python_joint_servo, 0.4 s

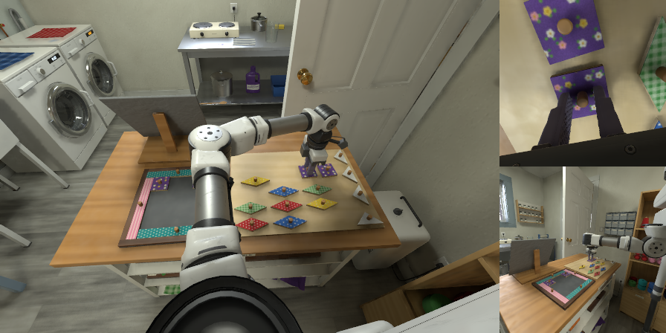R joints 0 89 96 82 90 84 19, 686 -383 851, 0 0 -100, -98 19 0, 26. Torso joints 643. Base. Camera 246 -22 1433, 65 -19 -74, -28 -96 0
arm.servo_j([-0.002, 1.560, 1.684, 1.430, 1.566, 1.459, 0.331])
arm.gripper.move(0.026)
torso.move(0.643)
base.move(0.000, 0.000, 0.000)

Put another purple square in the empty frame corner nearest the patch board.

arm.servo_j([-0.003, 1.562, 1.682, 1.431, 1.565, 1.461, 0.331])
arm.gripper.move(0.000)
